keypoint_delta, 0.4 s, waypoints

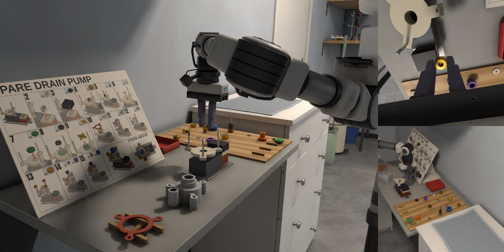R 52 241 942, -1 100 1, -84 -1 55, 19. Base. Camera 363, 0 26 97, 100 -1 0

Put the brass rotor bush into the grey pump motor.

R488517425494501504508501494
